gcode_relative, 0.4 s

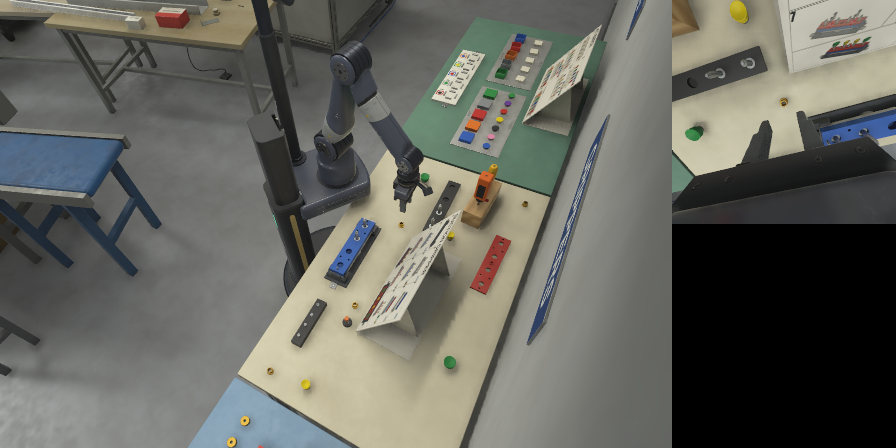R 205 -279 144, -1 0 -100, -79 -61 0, 38. Base. Camera -299 -1101 1356, 17 57 -81, 92 -39 -9

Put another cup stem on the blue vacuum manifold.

G91 G1 X86.8 Y-0.9 Z-12.4
